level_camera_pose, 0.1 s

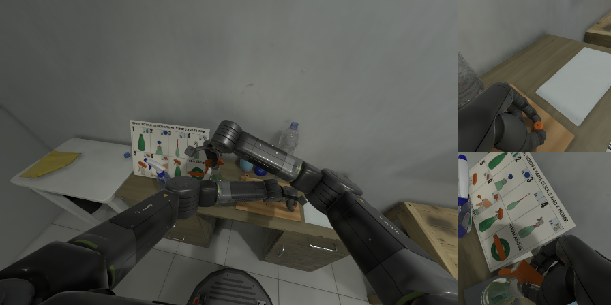R -67 455 413, 0 100 0, -45 0 89, 16, tips 17 31 124, 21 64 125, 4 61 125, -13 59 121, -28 59 110. L 286 653 318, 33 91 -26, -62 0 -79, 3, tips 15 -33 125, 16 -59 126, 6 -44 69, -10 -40 61, -21 -40 55. Base. Head 7 44. Camera 688, 0 70 71, 100 0 0
R483614353500600500455500589016t500500500i500500500m500500500r500500500l500500500 L572663329533591474438500421003t500500500i500500500m500500500r500500500l500500500 B500500500 E500500

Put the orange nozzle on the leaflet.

R483615353500600500455500589001t500535484i499480492m501488495r500496499 L572663330533591474438500421000t501489497i501510497m500500497r500500497l500500498
